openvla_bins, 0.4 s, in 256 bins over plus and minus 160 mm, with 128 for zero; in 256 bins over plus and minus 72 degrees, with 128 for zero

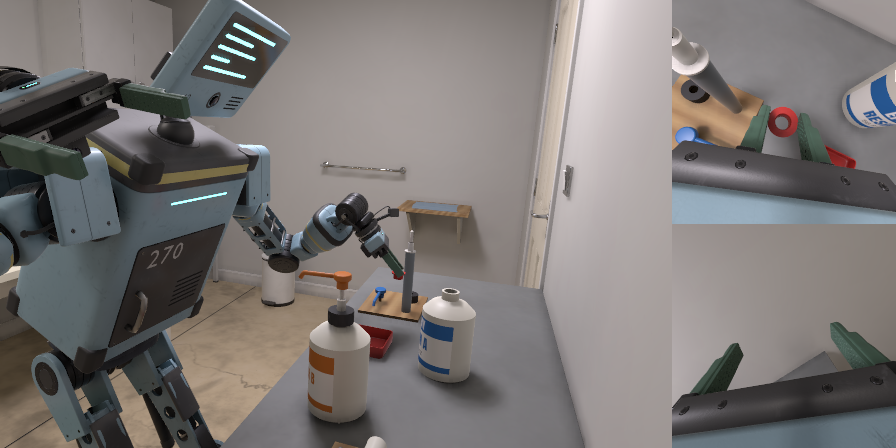R -175 -78 394, 91 24 -34, -42 54 -73, 110. L 169 124 1271, 61 78 11, -10 21 -97, 35. Base. Camera 1329, 4 -98 -21

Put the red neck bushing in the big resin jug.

128 128 128 128 128 128 255 150 118 55 128 139 130 57 128 128 128
